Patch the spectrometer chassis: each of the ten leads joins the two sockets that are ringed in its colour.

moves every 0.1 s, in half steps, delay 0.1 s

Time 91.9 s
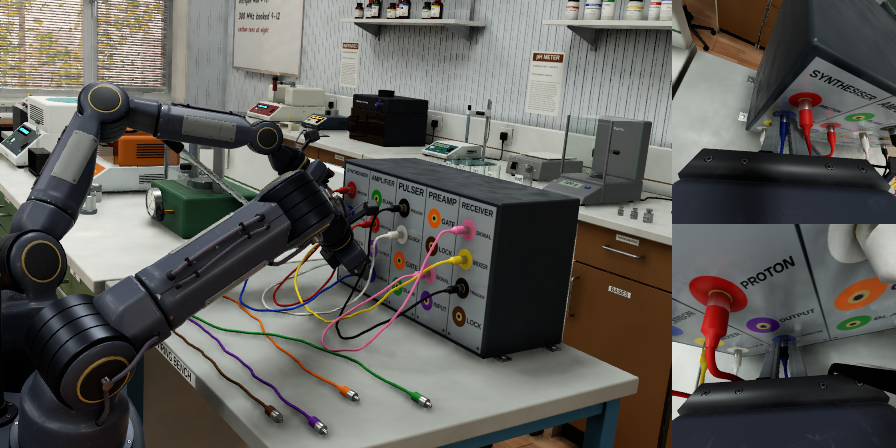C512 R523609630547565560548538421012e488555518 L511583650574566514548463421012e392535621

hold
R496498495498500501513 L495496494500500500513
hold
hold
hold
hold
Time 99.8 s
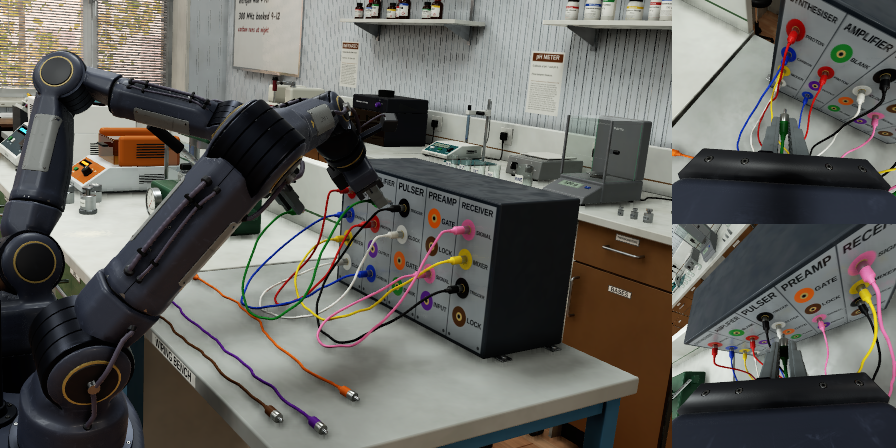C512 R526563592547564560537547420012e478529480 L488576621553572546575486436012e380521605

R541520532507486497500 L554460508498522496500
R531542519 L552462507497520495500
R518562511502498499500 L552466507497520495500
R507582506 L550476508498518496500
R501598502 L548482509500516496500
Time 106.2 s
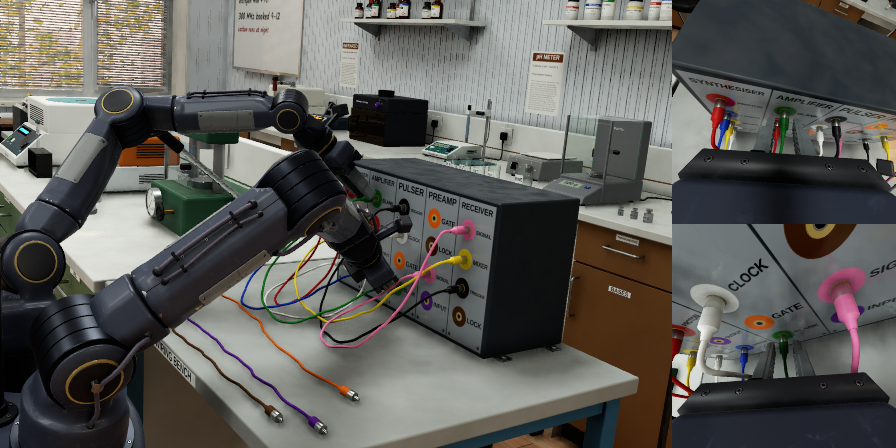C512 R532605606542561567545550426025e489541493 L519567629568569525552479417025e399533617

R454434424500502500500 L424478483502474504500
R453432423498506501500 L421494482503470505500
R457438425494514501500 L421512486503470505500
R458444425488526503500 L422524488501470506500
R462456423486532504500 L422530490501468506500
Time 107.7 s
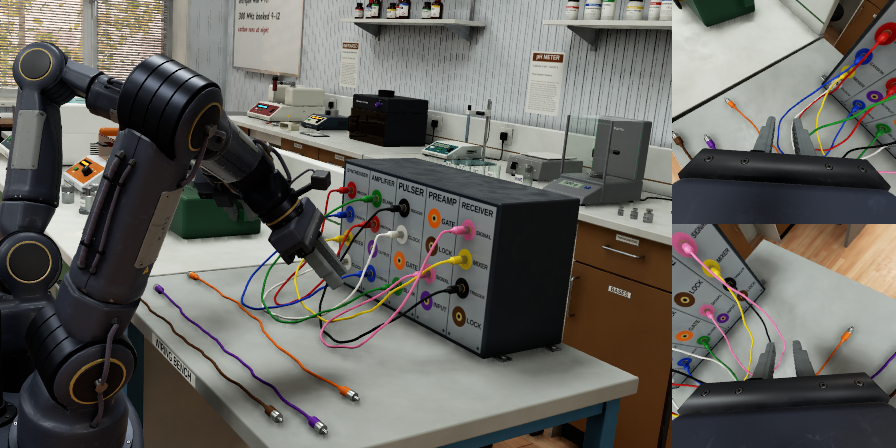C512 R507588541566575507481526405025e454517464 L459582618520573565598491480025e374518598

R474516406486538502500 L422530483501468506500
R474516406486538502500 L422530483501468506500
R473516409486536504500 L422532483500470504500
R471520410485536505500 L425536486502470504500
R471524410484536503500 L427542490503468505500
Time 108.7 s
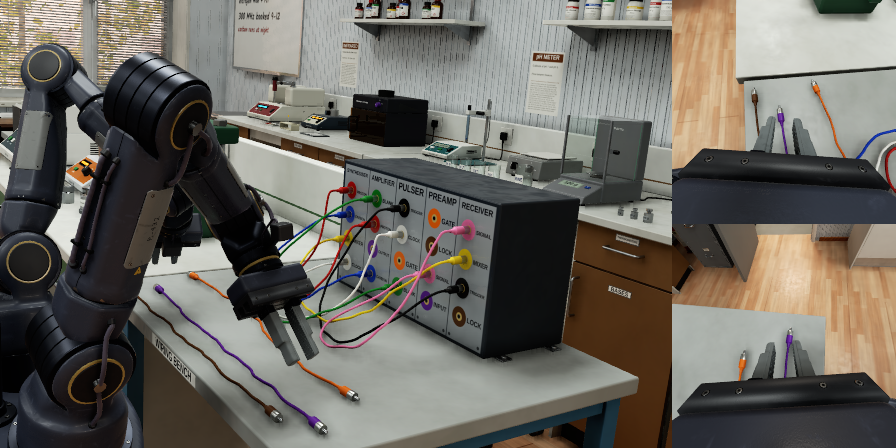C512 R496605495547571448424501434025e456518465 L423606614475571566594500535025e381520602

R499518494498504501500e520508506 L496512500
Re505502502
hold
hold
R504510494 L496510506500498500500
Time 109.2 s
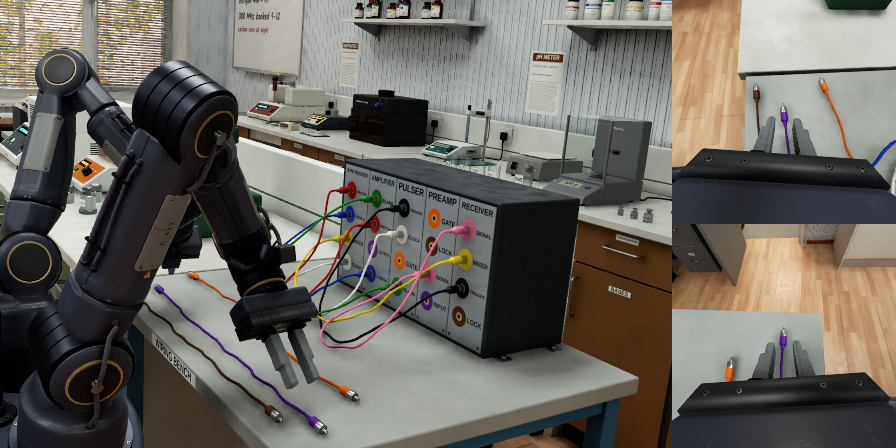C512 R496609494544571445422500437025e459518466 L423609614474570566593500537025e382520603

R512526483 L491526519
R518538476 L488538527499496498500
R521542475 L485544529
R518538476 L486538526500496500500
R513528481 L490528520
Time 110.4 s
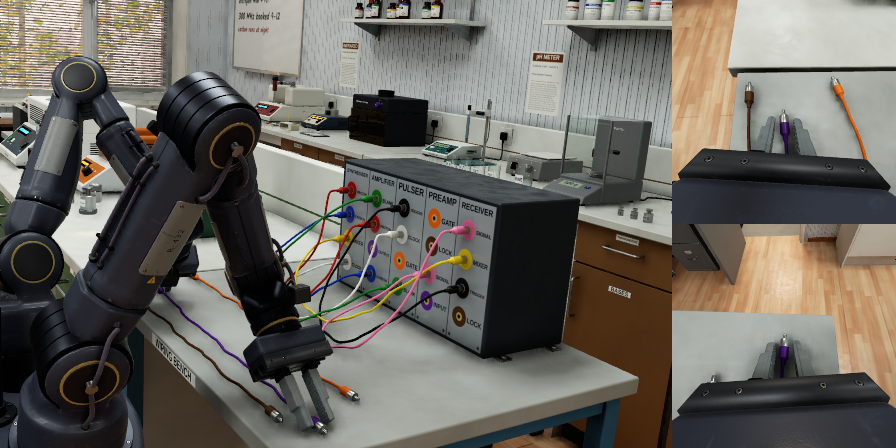C512 R502621487544571445422500437025e465521468 L420621622472571565592500540024e387524608

hold
hold
hold
hold
R494484505502496499500 L502486495499502498500
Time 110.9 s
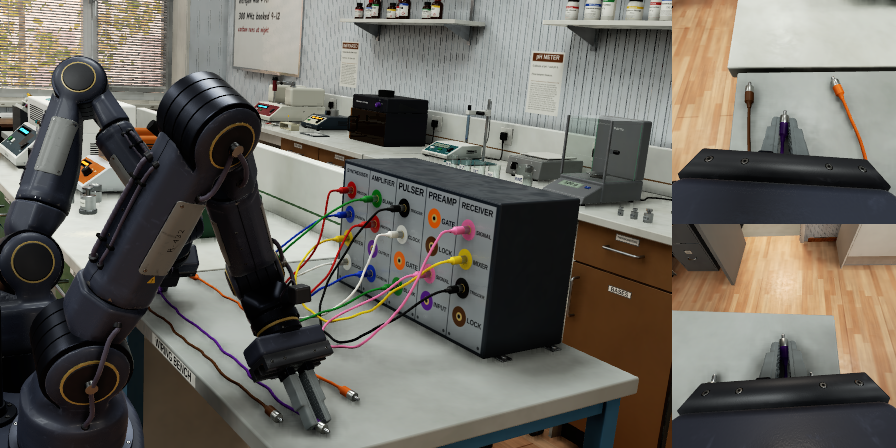C512 R502621487545571445422500437012e465521468 L419621622472571565592500540012e387524608

R490462516502492499500 L509464487499506498500
R490440531506482499500 L520444482500516496500
R499428549508472498500 L533432480498526492500
R509428562510466498500 L549432486496532491500
R524434575510464498500 L565434496496534491500
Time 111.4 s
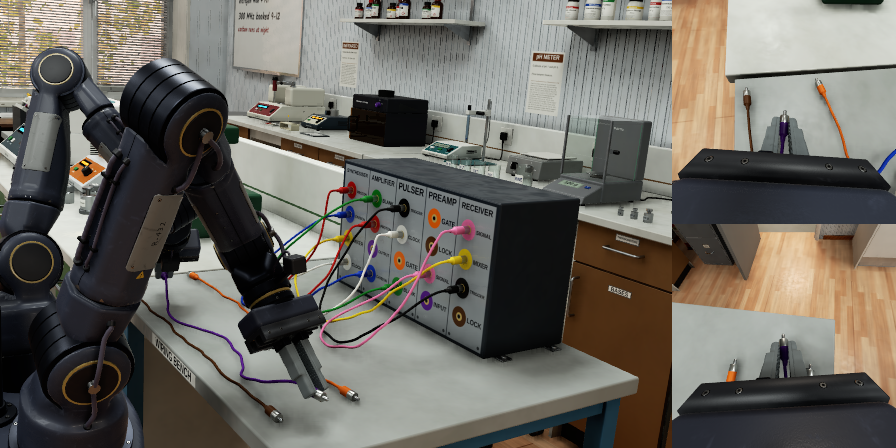C512 R501610494551572454431503428012e455518462 L424611619481572567596497529012e378519601

R533446581511464499500 L573444506498534490500
R540450585513462499500 L578450510498536490500
R540450587512462497500 L580450511497536488500
R538452586512462497500 L578452512497536488500
R539452588512462497500 L580450511497536488500
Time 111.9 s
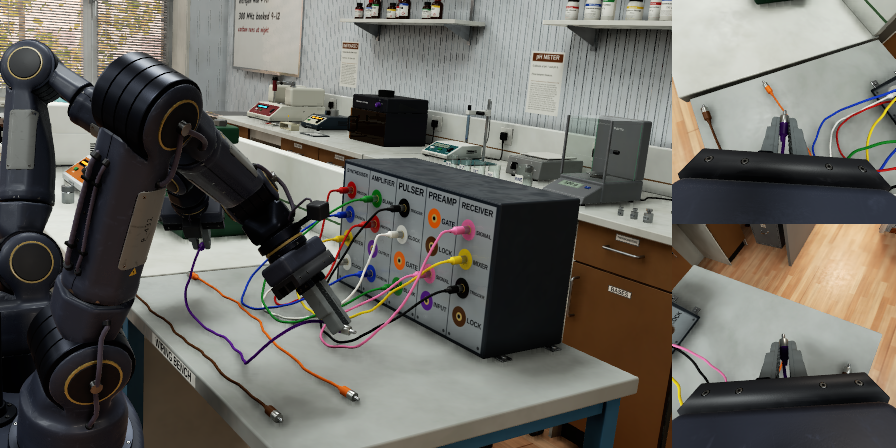C512 R511593518564575484463513408012e451517460 L446594621513575565599488494012e369517596

R536454582512464497500 L578452510498534490500
R538450586512462497500 L579450509497536488500
R535450585512462497500 L579452508497536488500
R535450585513462499500 L577450508499536487500
R536450587513462499500 L579450509498536490500
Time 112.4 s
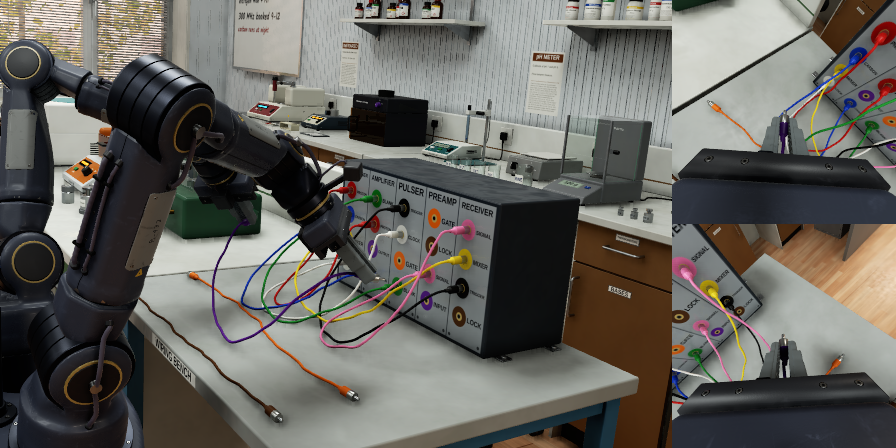C512 R521580542566574515497523403012e455518463 L468581624540574554590478463012e369517597

R535452585512464497500 L579450508498536490500
R533450586514462496500 L579450508497536488500
R536452582512462497500e552522518 L577452508497536488500e526516537
R542456582512462497500 L577452508498536490500
R550472574511466499500 L577460513498534490500
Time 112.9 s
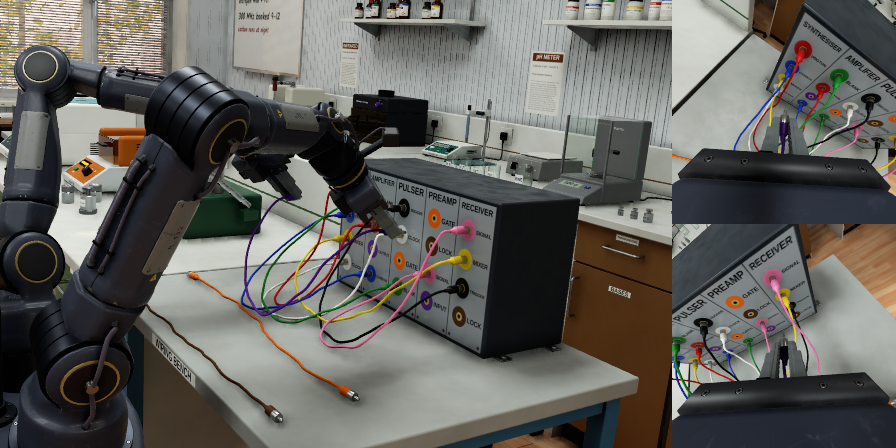C512 R530569563558570542527532409012e464521467 L487569626560571537573470439012e374520603

R553486561510470498500 L578468517497534488500
R551506547508478498500 L575484523498530490500
R545524534505488497500 L565500527498524492500
R529546520 L549520524500514496500
R515568508 L533538518501506497500
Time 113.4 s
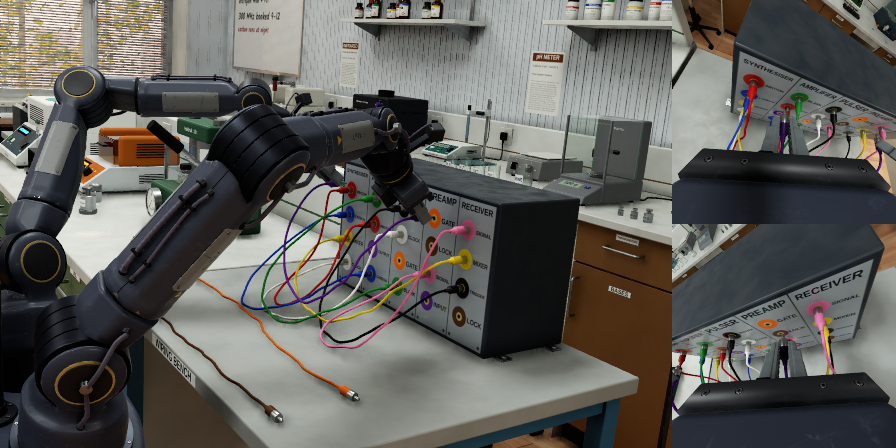C512 R545569579547565559548538421012e481531475 L509564632573566515550463422012e389531618

R503588503500498500500 L518556509
R499604498 L506578504
R497608499500500500500 L502590499
R497602499 L499588498
R493582508 L504572489
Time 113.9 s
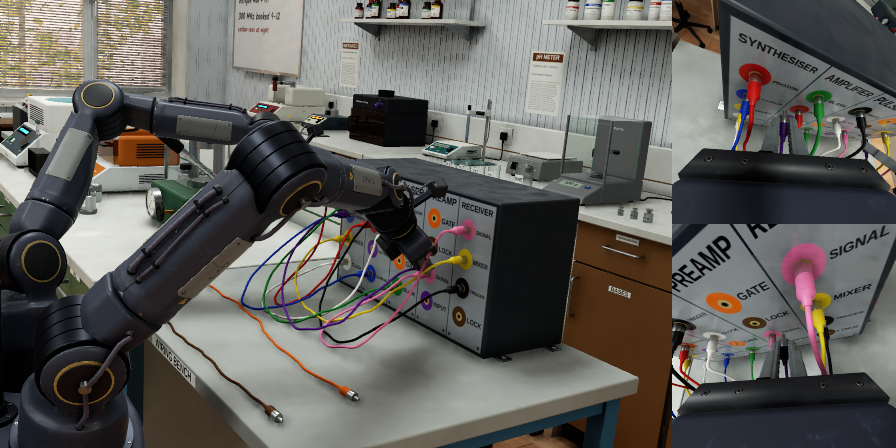C512 R546592580547565560548538421012e485534477 L513581635574566514548463421012e391534621

R487562519 L511556477
R482540528 L518538467
R479526536 L523524465
R485514534 L521512475
R499506521 L516502492
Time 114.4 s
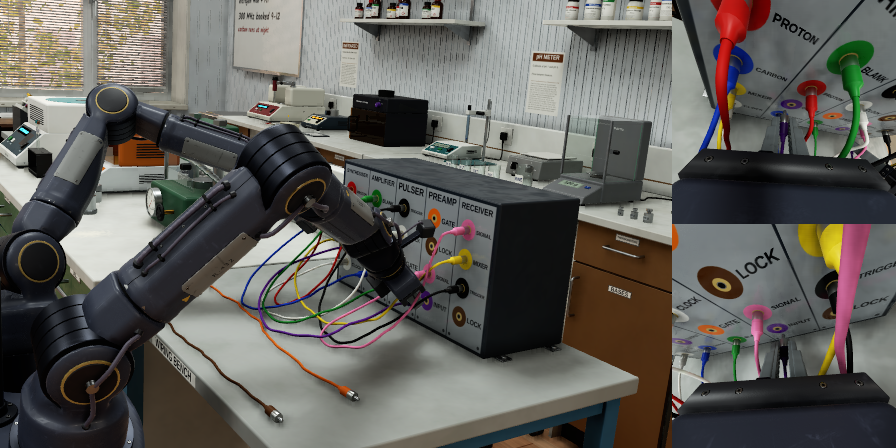C512 R542608587546565560548538421012e486536488 L518596628574566514548463421012e399536619

R505500506 L509498500
R503498503 L504498500
hold
R499498498
R499498498 L499498498
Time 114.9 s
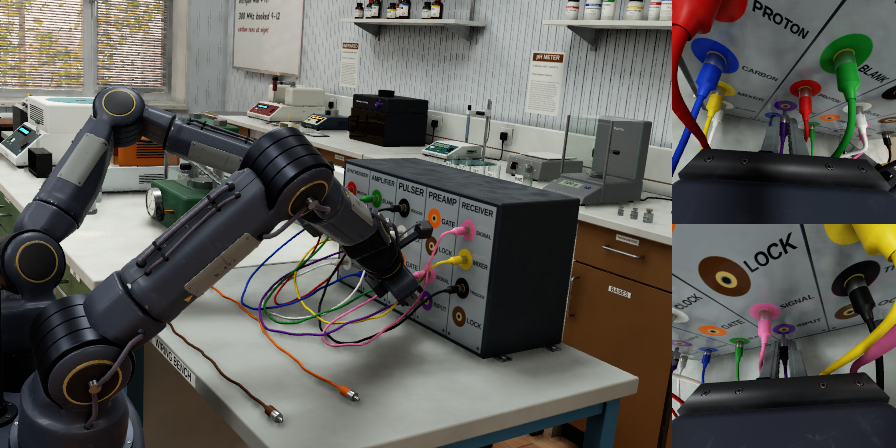C512 R543609589547565559548538421012e486537489 L519596628574566514548463421012e400536620

R502498499 L502498499
R507500501 L504498500
R511500504 L508500503
R511500506 L511498506
R515498508 L514498507
R518498509 L518498509
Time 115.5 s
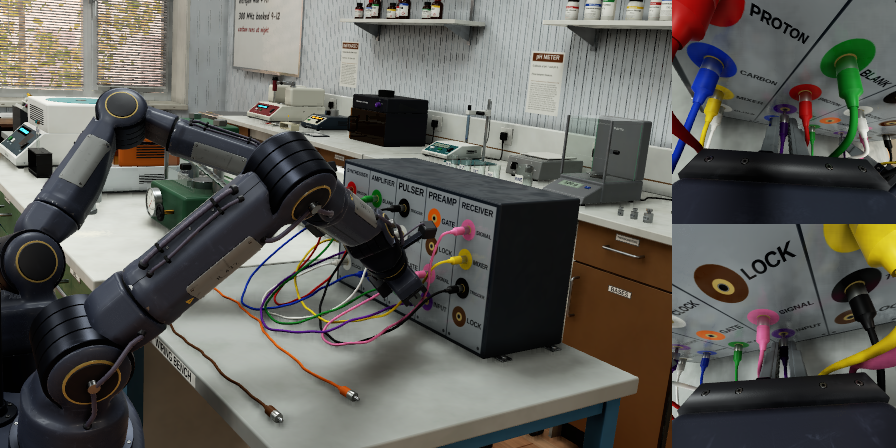C512 R545609590547565559548538421012e488539489 L521596629574566514548463421012e402538620

R521498512 L521498512
R527498516 L527498516
R528498518 L528498518
hold
R518498509 L515498508
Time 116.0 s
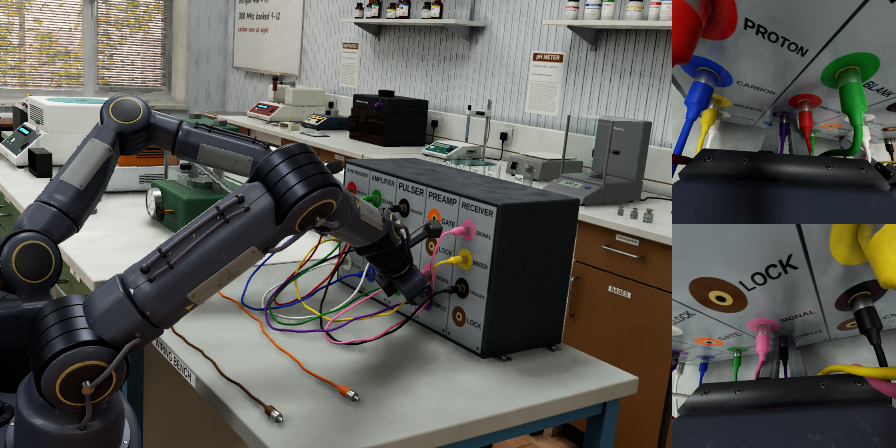C512 R547609591546566559548537421012e491543490 L523596630573567514548463421012e405541622

R506498504 L505498502
R503498501 L501498502
L501498502
hold
hold
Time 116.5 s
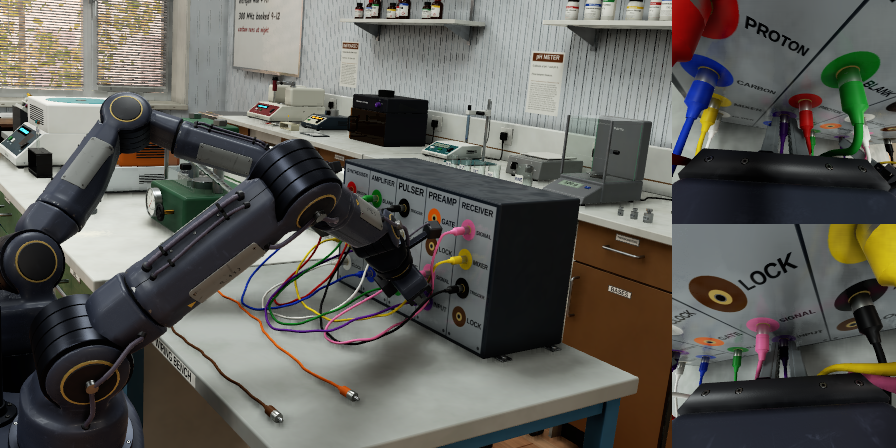C512 R547609591546566560548538421012e490541490 L523596630574566514548463421012e404539621

R500498500 L500498500
R497498497 L497498497
L497496497500500500500
hold
hold
hold
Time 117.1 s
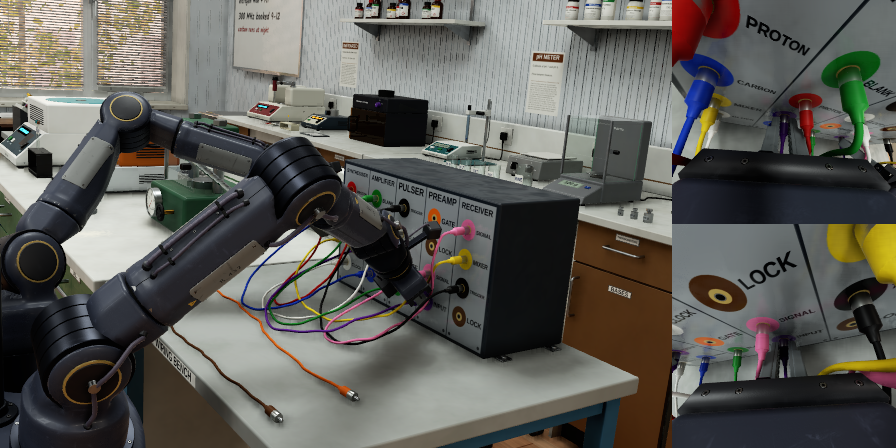C512 R547609591547565560548538421012e489540490 L523596630574566514548462421012e403539621

hold
R496498495498500501513 L495496498500500500513
hold
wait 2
R495496503500500500500 L499498494
hold
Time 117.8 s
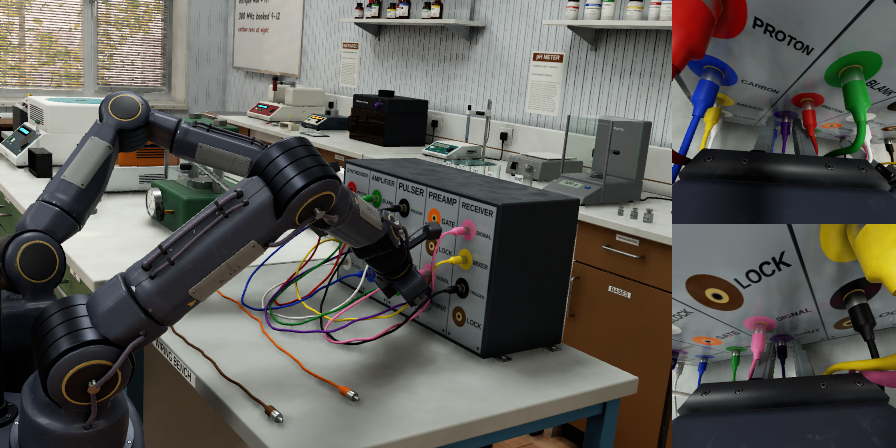C512 R547609590547566559548538421024e489540489 L523596631574566514548462421024e402539621

R486488493 L486488489
R469474477 L466474483
R452454458 L441454477
R444438442 L423438476
R444432436 L416430480500498500500
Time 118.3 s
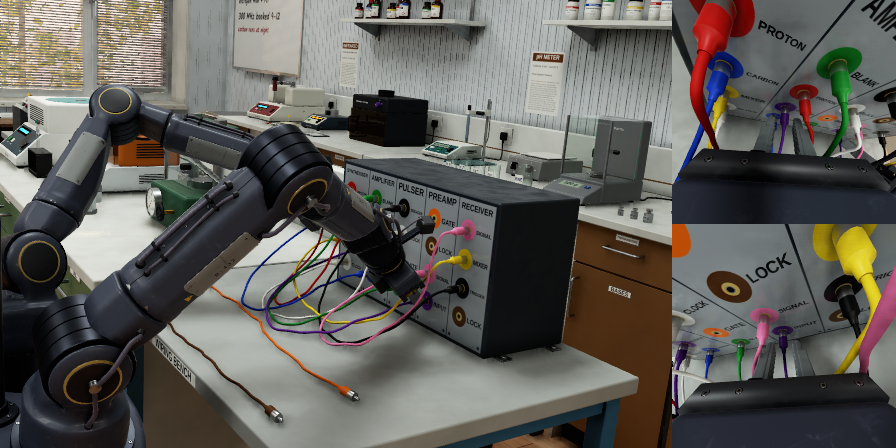C512 R542605585547566559548538421024e484535485 L516592628574566514548462421024e396534619

R450432435498502501500 L418430485501494502500
R454432433496510502500 L418434490503484505500
R456436434492522502500 L417444492502474510500
R456446434490532502500 L415458493502466510500
R457460436490536502500 L413478494502464510500
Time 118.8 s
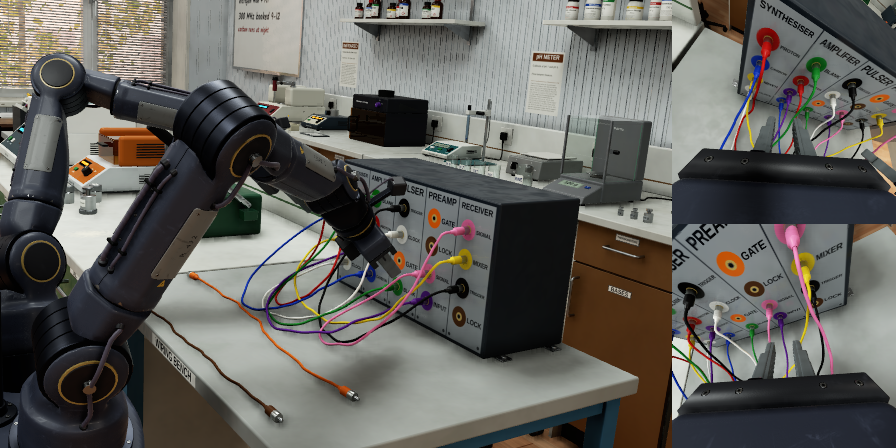C512 R527585566553567552539535415025e464520467 L492573624569568525560466428025e373520603

R455476433490536502500 L410498496503462512500
R455492433488536503500 L412516495502464510500
R455504431487536501500 L412526495502464510500
R451514432487538501500 L412530495503464512500
R452520434488536503500 L416530495503464512500
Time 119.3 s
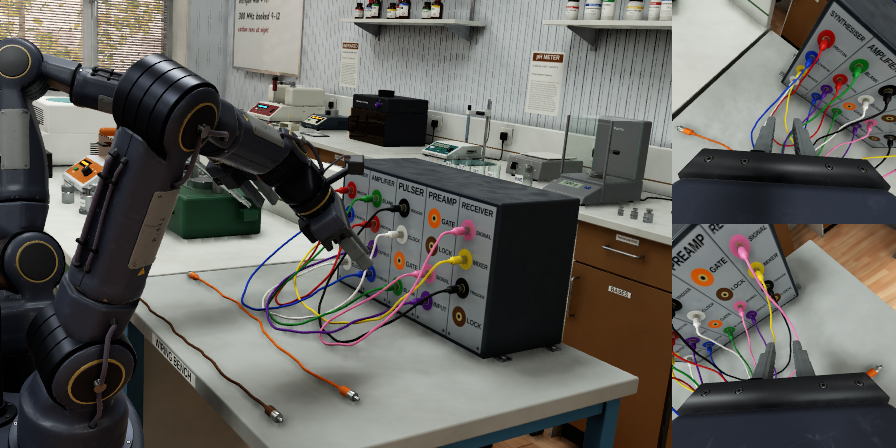C512 R515582548564572525508527404025e452516463 L468575623550573548584474452025e362516591

R452522434488536503500 L413530494503464512500
R450520435489536501500 L410528491502464510500
R446520432487538501500 L405530489502462510500
R444520431488536503500 L406528488503464512500
R443522429488536503500 L406530488503464512500
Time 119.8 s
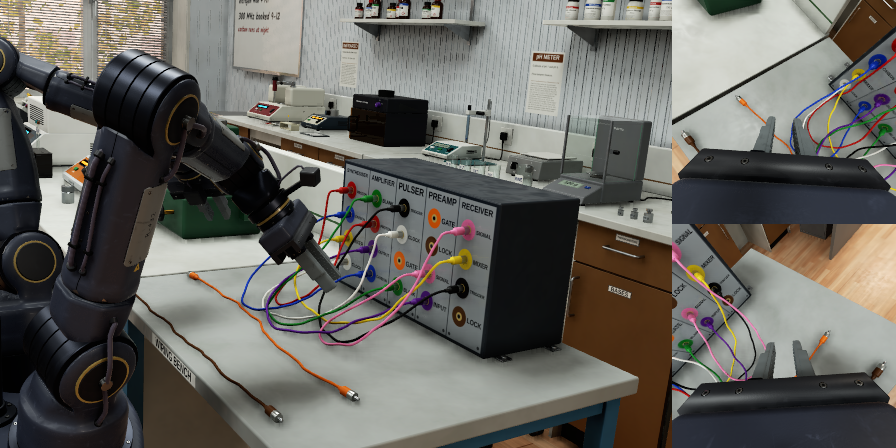C512 R502587531567574496475517405025e449516461 L444584621524575562597483483025e355516586

R441522430488538503500 L406530487503464512500
R442520432488536503500 L407528486502464510500
R443522434488536503500 L408530488502464510500
R446528435490536502500 L411534488503464512500e497498488
R453540438490536502500 L418544494501464513500e515498504
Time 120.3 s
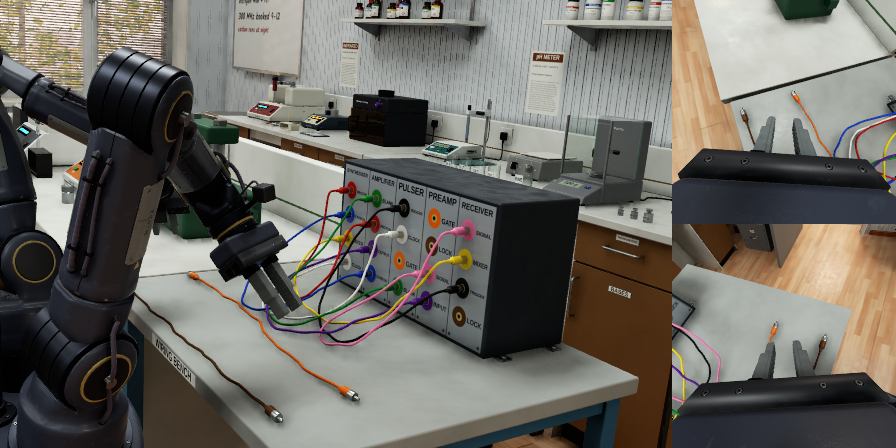C512 R488592514560574469447508416025e448515462 L422591618498574568599492512025e352516582

R464554442488536503500 L429560500501464511500
R479562455490530502500 L447568505502470508500
R493562470492522502500 L468564508503478505500
R500544485496512502500 L485544507502488504500
R499520494 L495520504
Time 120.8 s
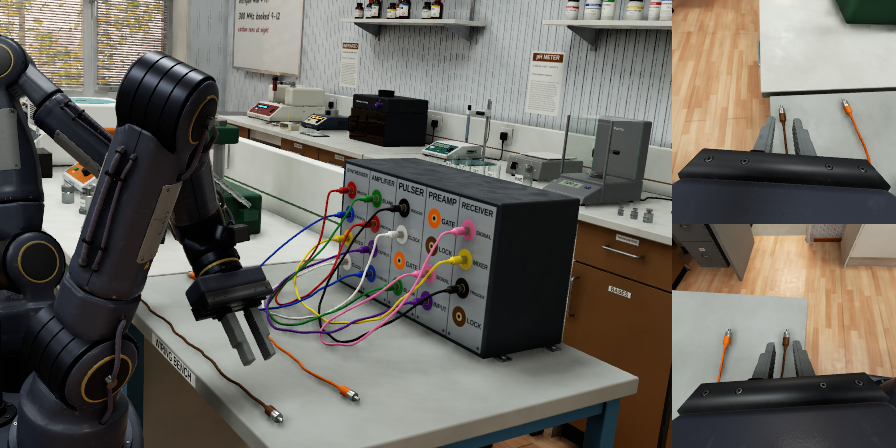C512 R481606501548571448425501433025e455516470 L405606618473571565592499539025e361516591

L497502499
R497498497500500500500
Re509504500
R500500500
hold
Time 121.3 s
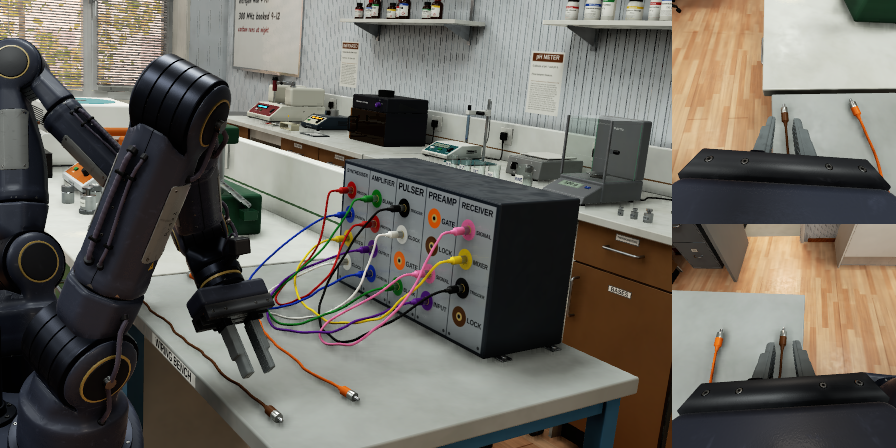C512 R481609500546571446424500435025e457517472 L405609619471571565591500541025e364517594

hold
R508516490 L493516510
R518534481 L490534522
R522544476 L490546531
R522542476 L488544532
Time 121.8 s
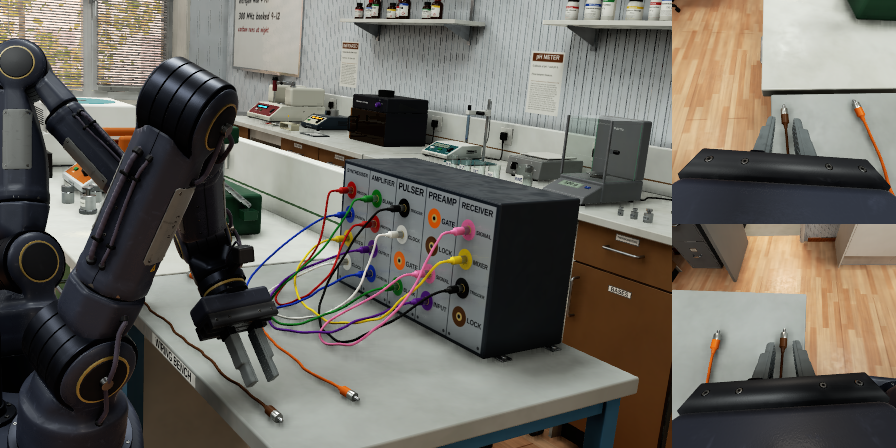C512 R483614497546571446424500435025e460518473 L404614622471571565591500541025e367518598

R518534481 L489536523
R513526485 L492526515
R506512493 L496512506
R500502496 L496502502
hold
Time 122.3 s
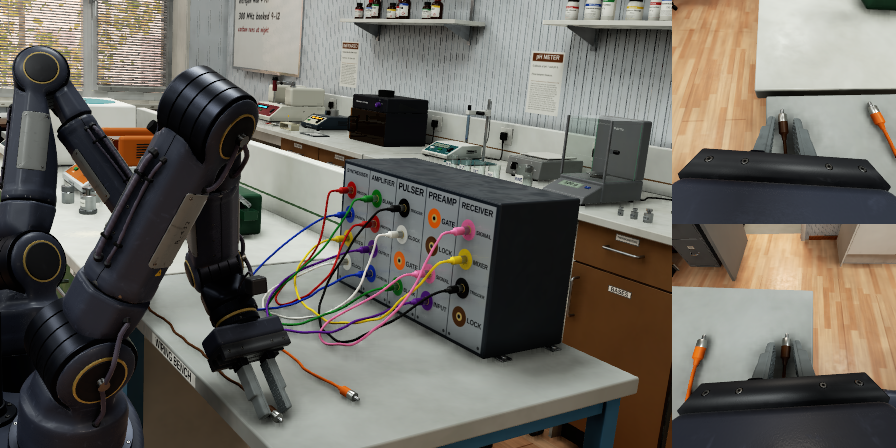C512 R487621494546571446424500435025e464520475 L402621627471570565591500541025e370520603

hold
R499500498500500500475 L496502502500500500475
hold
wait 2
L498502501
hold
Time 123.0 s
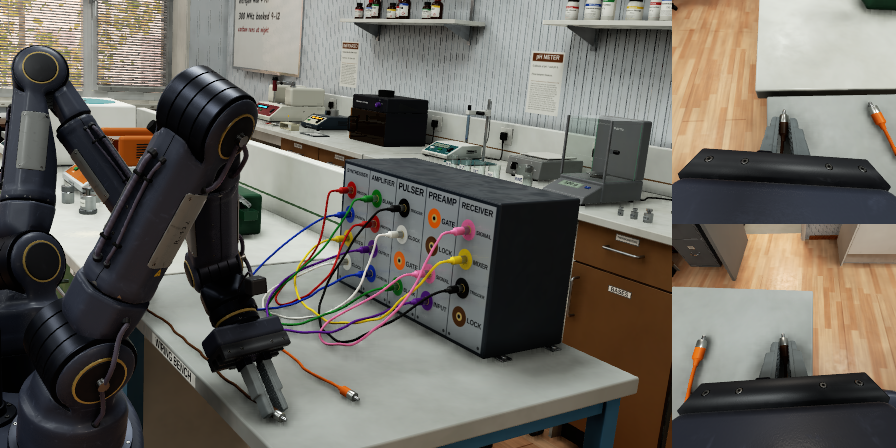C512 R487621494546571446424500435012e464520475 L402621627471571565591500541012e370520602

R497488503502498499500 L503490497
R492464512502494499500 L507472490499504498500
R494440525504484500500 L517452479498510496500
R505426540508474498500 L530438469497516495500
R525426548510468498500 L550438466499522494500
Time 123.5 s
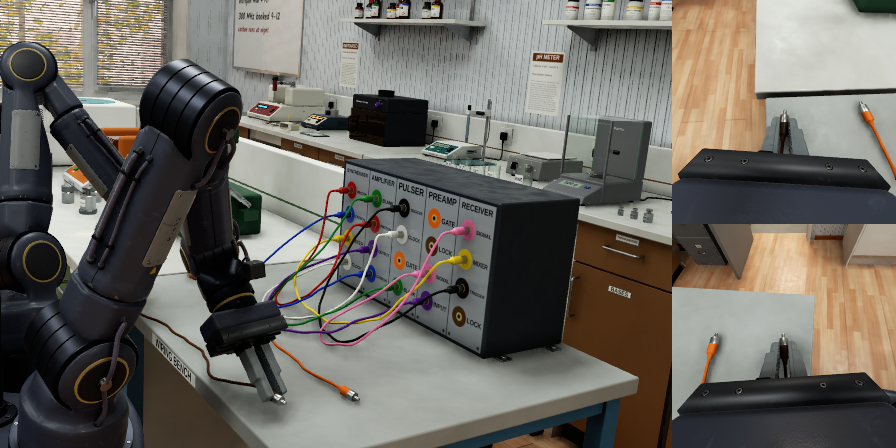C512 R487612498550572452430502429012e455517467 L405614624475572565593499537012e363517593

R545432554510464498500 L571448467498526492500
R561442555512462497500 L582460468497526493500
R568448557512462497500 L589470469497528493500
R571448558512462497500 L594474470498528492500
R569450558513462499500 L594476470498528492500
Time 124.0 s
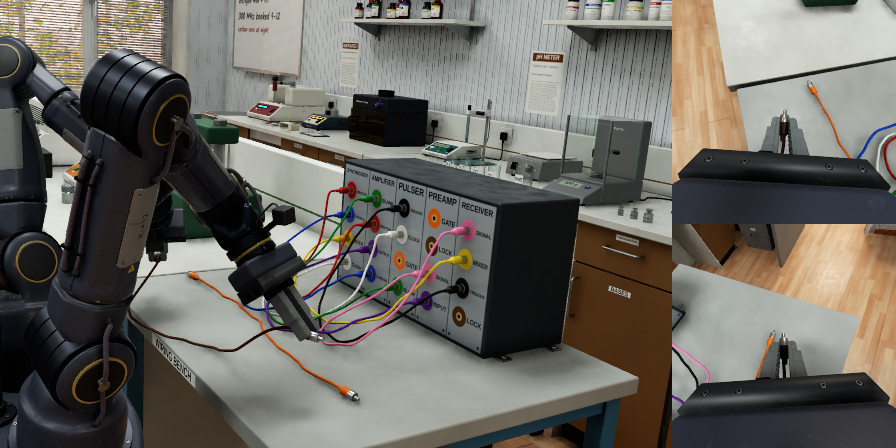C512 R501595513563575479458511410012e446516458 L426602615496574567599493513012e365517595

R568450557512462497500 L593476468498526492500
R568448557512462497500 L593474468498528492500
R569448558512462497500 L593472468498528490500e544512528
R566450557512464497500 L591472469498528490500
R565450558513464499500 L591472469497528493500
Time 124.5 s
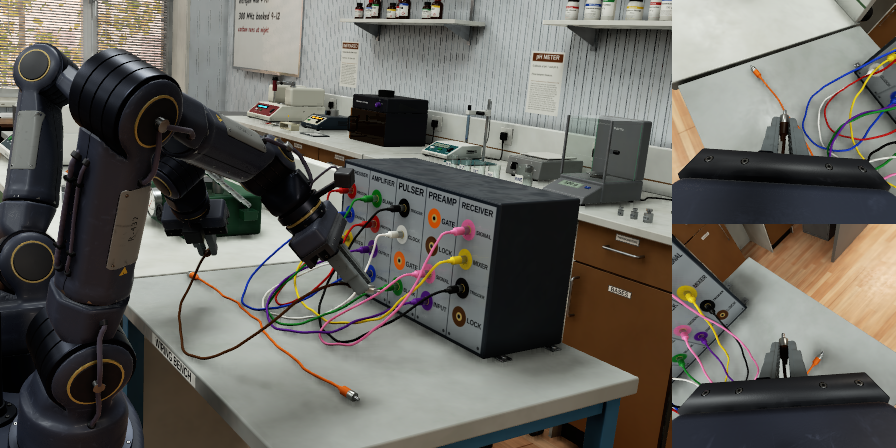C512 R518583527567574507488520403012e445516457 L449596608516575564599487490012e375519601

R565448558513462499500 L592470466498528492500
R564446556512462497500 L591470464498528490500
R563450555512462497500 L588472466498528490500
R565452558512462497500 L590470465498528492500
R570458560512462497500 L594470465498528492500
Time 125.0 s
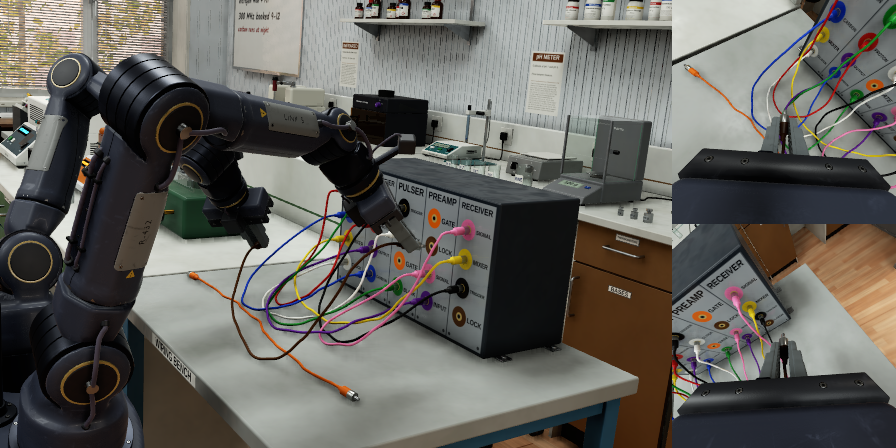C512 R538568545559570540525532408012e456518461 L476588598540574554591478464012e391523606

R567472555510466498500 L590472467498528490500
R565488549510470498500 L590472465496528491500e550524512
R554510541507480497500 L589472463497528493500e553528510
R543530531504490498500 L591472464498528492500e556528507
R524552519 L590472465498528490500
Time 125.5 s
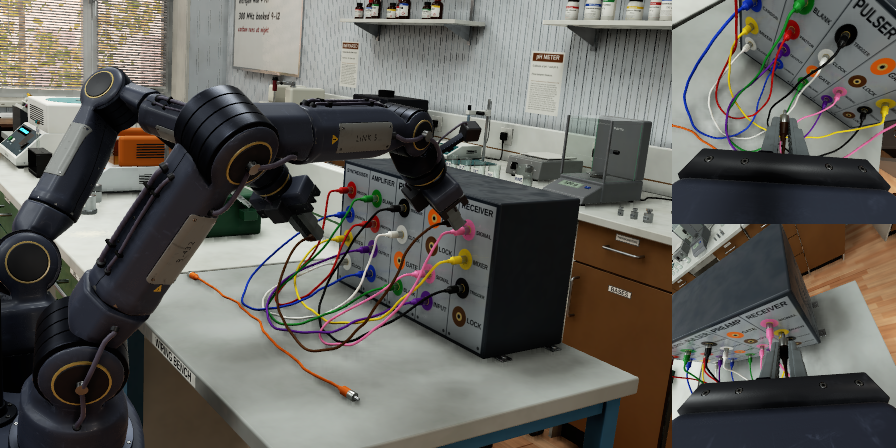C512 R555565558547566559547538420012e474527467 L502580589556572540577472442012e405530608

R510574508500498500500 L590472467498528490500
R501594502 L590476471498526490500
R499604498 L589484483498524490500
R496608500 L584492496498524492500
R496602500 L577498513498522492500e543546513
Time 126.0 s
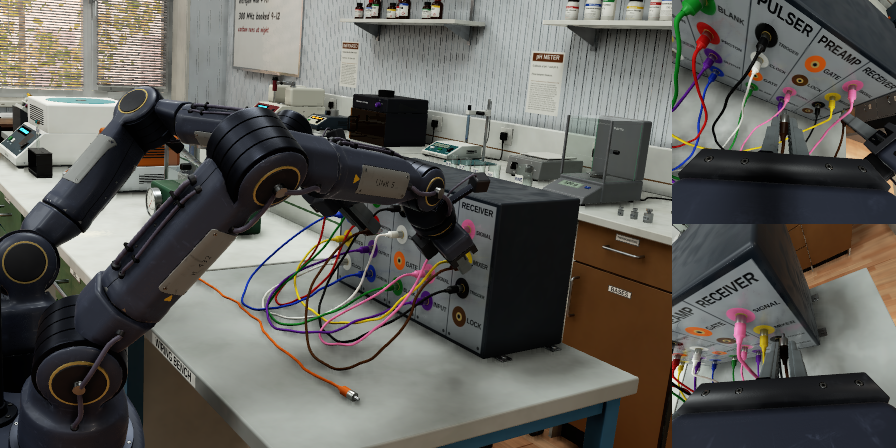C512 R558586560546566560548538421012e479531468 L524575582568568525561466428012e417536608

R493584508 L563508521497518495500
R487564519 L549520526498512496500
R481544531 L533528520498506496500
R478526539 L517534514
R484514536 L510528511
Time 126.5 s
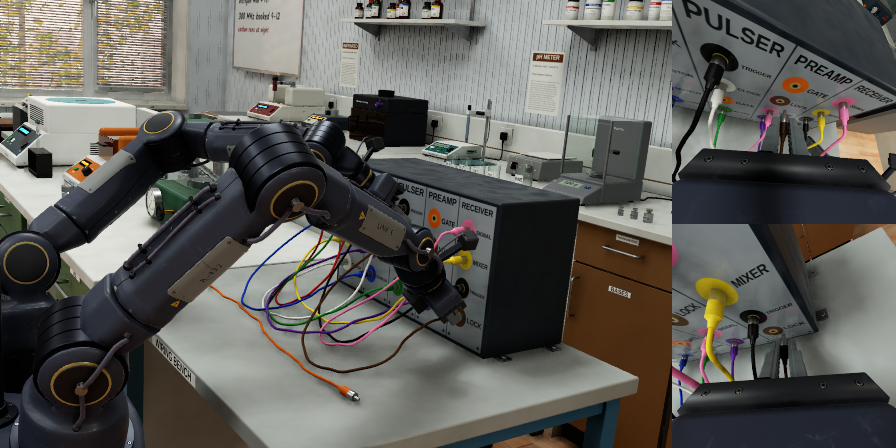C512 R556608565546566560548538421012e484534476 L541580587574566514548462421012e426547611

R497502521 L509512509
R504498509 L507502506
L503498501
hold
hold
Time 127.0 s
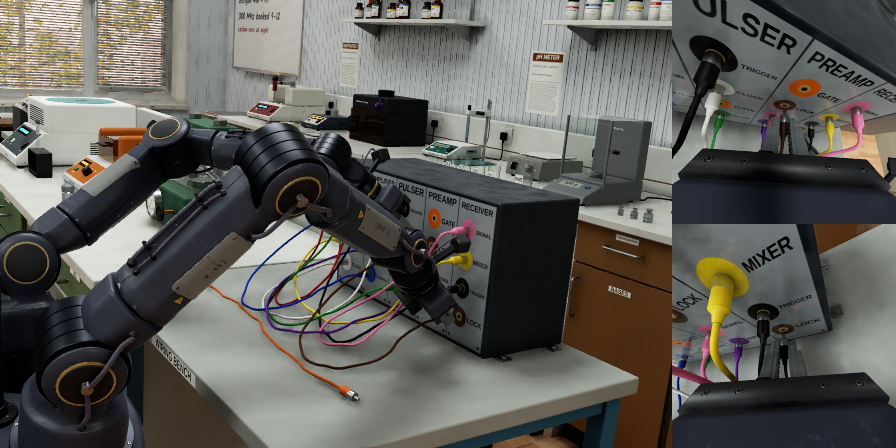C512 R555609569546566560548538421012e485535478 L543583589574566514548462421012e428548611

hold
hold
hold
R496498502
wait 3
R501500502 L499498503
R503500503499500498500 L501498506
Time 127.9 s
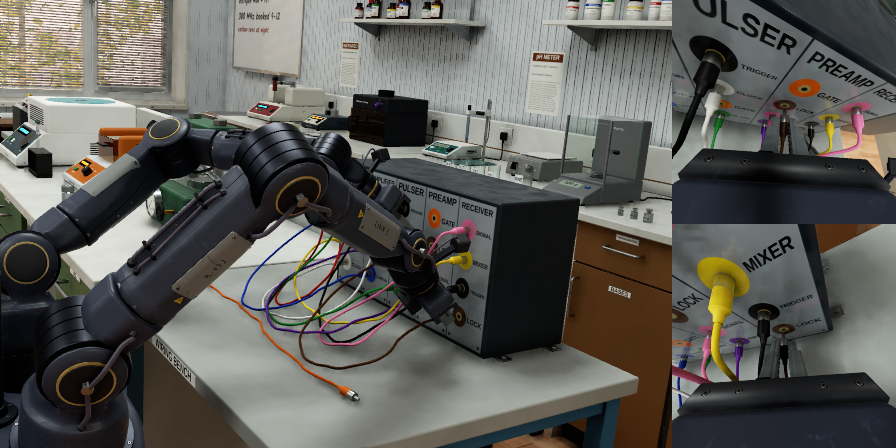C512 R555609569546566560548538421012e485535478 L543583589574566514548462421012e427548611

R509500505 L506498508
R510498508 L510498508
R513498509 L513498509502502499500
R517498512 L515498513
R523498516 L521498517
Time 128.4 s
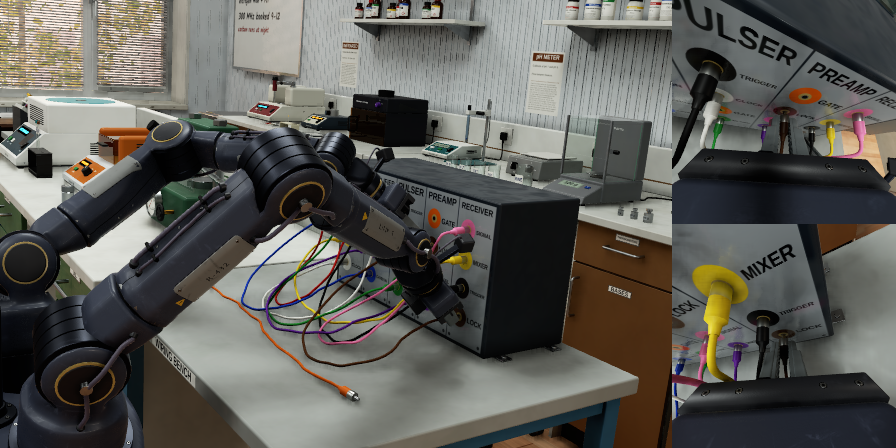C512 R558609570546566559548537421012e487537480 L546583590574566513548463420012e429550610

R528498518 L526500519
R528498518 L525500517
R519498513 L517500512
R510498507 L508498507
R501498502 L499498503
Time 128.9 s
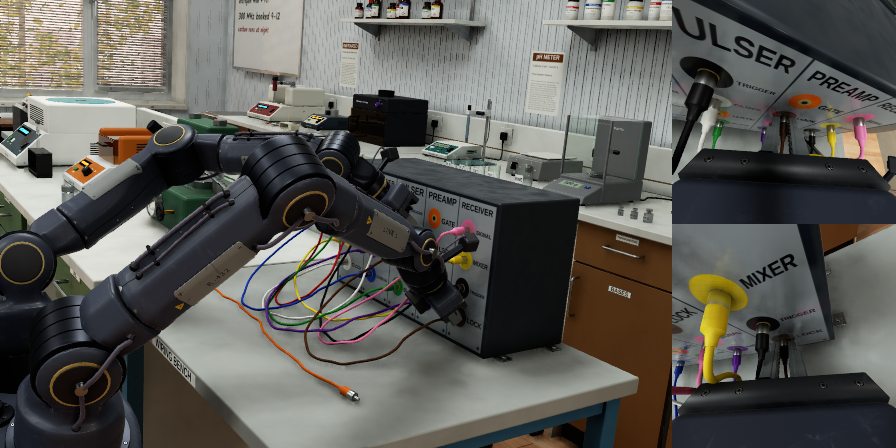C512 R559609571546566559549537421012e488539480 L547583591573567513548463420012e431551609

R499498503 L499498503
L499498503
hold
hold
R498498501 L496498502
R495496498 L493498499
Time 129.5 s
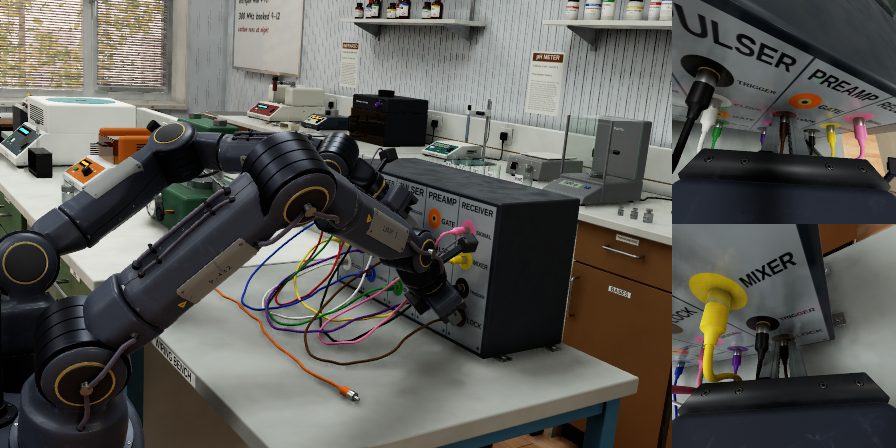C512 R559609571546566560549538421012e488538480 L547583591574566514548463420012e430550610

Le500504504
hold
hold
L496496500500500500500
hold
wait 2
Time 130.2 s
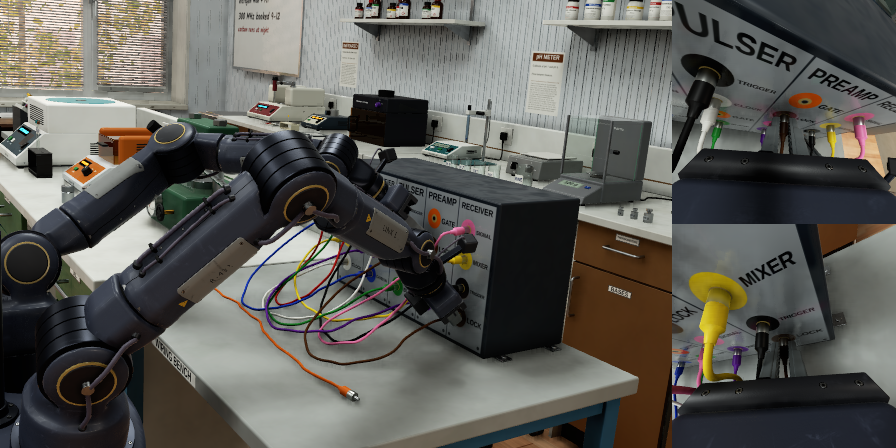C512 R559609571547565560549538421012e487537480 L547583591575565514547463420012e429550610

L496498500
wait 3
R493496499498502501513 L496498500500500500513
hold
R492496497500500500500
hold
hold
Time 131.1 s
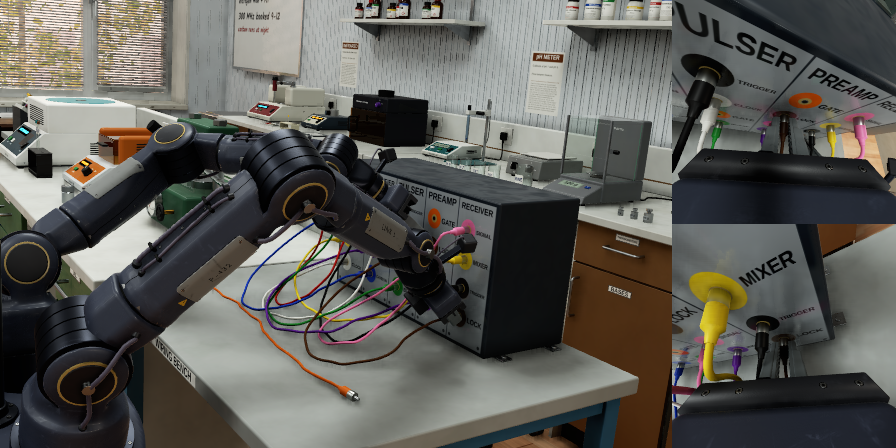C512 R558609571547565560548538421018e487537479 L547583591575565514547463420024e429550610

R495496503
R495496504 L498498501
R484488494 L483486497
R470474479 L464470493
R455456459 L440450490501496502500
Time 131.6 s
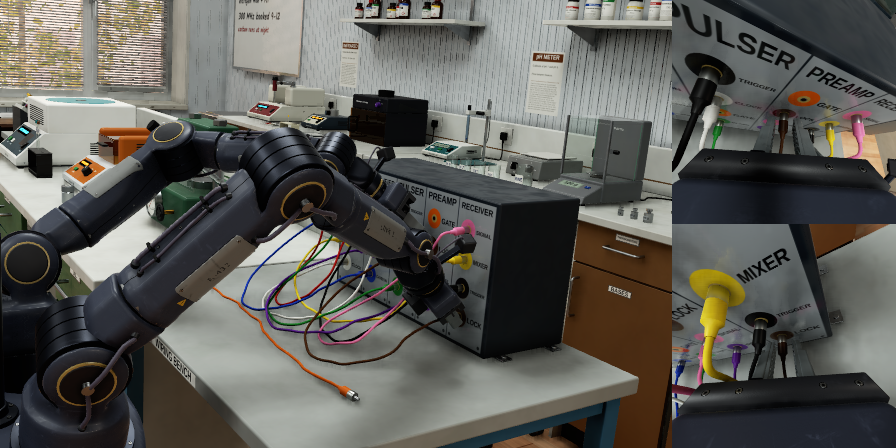C512 R557608569547565559548538421024e486536479 L545582590575565514547463420025e429550611

R446440446 L426438488499492503500
R445434439 L416440495500484504500
R450434439498500501500 L409456509502474508500e450454492
R456440443496508502500 L411480522502468510500e453462493
R462446447492520502500 L413502536502464510500e454468495
